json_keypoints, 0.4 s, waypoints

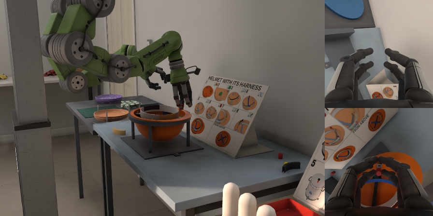R 468 -94 1002, 16 -14 -98, -66 -75 -1, 0, tips 19 -7 146, 18 6 146, -18 14 147, -18 -14 146. L 547 317 1033, 74 20 -64, 67 -29 69, 26, tips 19 21 147, 18 -21 147, -18 -21 146, -18 21 147. Base. Camera -187 -1293 1293, 41 89 -22, 91 -42 -2
{"right": {"points": [448.7, -77.6, 1119.5, 475.0, -86.4, 1002.3, 461.8, -101.4, 1002.2], "thumb": [18.5, -7.5, 145.9], "index": [18.4, 5.6, 145.8], "middle": [-18.4, 13.5, 146.6], "ring": [-18.4, -14.4, 146.5]}, "left": {"points": [458.1, 293.5, 1110.2, 562.5, 310.5, 1049.0, 532.1, 323.6, 1017.7], "thumb": [18.5, 20.8, 146.8], "index": [18.4, -20.7, 146.8], "middle": [-18.4, -20.6, 146.3], "ring": [-18.4, 20.6, 146.6]}, "base": [0.0, 0.0, 0.000]}

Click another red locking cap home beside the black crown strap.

{"right": {"points": [449.2, -77.9, 1118.0, 475.4, -86.7, 1000.8, 462.3, -101.8, 1000.7], "thumb": [18.5, -5.1, 145.0], "index": [18.4, 1.8, 144.0], "middle": [-18.4, 7.7, 144.6], "ring": [-18.4, -8.6, 144.5]}, "left": {"points": [457.9, 293.6, 1110.2, 562.2, 310.6, 1049.0, 531.8, 323.7, 1017.7], "thumb": [18.5, 21.5, 146.5], "index": [18.4, -20.6, 146.9], "middle": [-18.4, -20.5, 146.4], "ring": [-18.4, 20.5, 146.6]}, "base": [0.1, -0.1, 0.000]}
